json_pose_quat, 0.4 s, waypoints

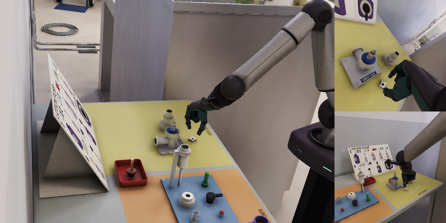R 440 -282 52, 0 0 -100, 14 -99 0, 18, tips 15 23 125, 15 70 126, 6 44 75, -10 41 66, -22 39 60. Base. Camera 1341 668 821, -55 -68 -48, -81 57 11
{"arm": {"position": [0.440, -0.282, 0.052], "rotation": [0.001, 0.998, 0.070, -0.001], "gripper": 0.018, "thumb": [0.015, 0.023, 0.125], "index": [0.015, 0.070, 0.126], "middle": [0.006, 0.044, 0.075], "ring": [-0.010, 0.041, 0.066], "little": [-0.022, 0.039, 0.060]}, "base": [0.000, 0.000, 0.000]}

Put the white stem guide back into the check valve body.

{"arm": {"position": [0.439, -0.283, 0.017], "gripper": 0.017, "thumb": [0.015, 0.024, 0.125], "index": [0.015, 0.069, 0.126], "little": [-0.021, 0.039, 0.060]}}
